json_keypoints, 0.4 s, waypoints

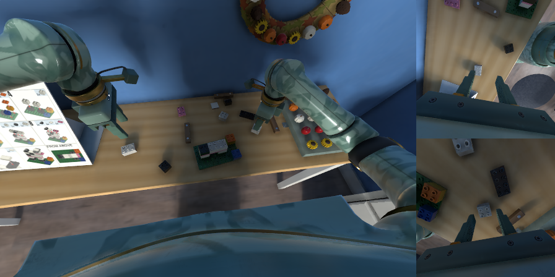R 463 -245 56, 0 0 -100, 81 -59 0, 47. L 420 196 181, 0 0 -100, -99 -14 0, 47. Base. Camera 166 -9 529, 47 -6 -88, -13 -99 0
{"right": {"points": [463.3, -245.0, 176.1, 436.1, -225.6, 56.0, 490.6, -265.2, 56.1]}, "left": {"points": [419.7, 196.3, 301.1, 387.4, 191.3, 180.9, 453.3, 200.4, 181.2]}, "base": [0.0, 0.0, 0.000]}

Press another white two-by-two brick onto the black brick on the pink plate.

{"right": {"points": [460.5, -244.4, 139.4, 433.4, -224.9, 19.3, 487.9, -264.5, 19.5]}, "left": {"points": [419.8, 196.1, 300.7, 387.4, 191.1, 180.6, 453.3, 200.2, 180.9]}, "base": [0.0, -0.1, 0.000]}
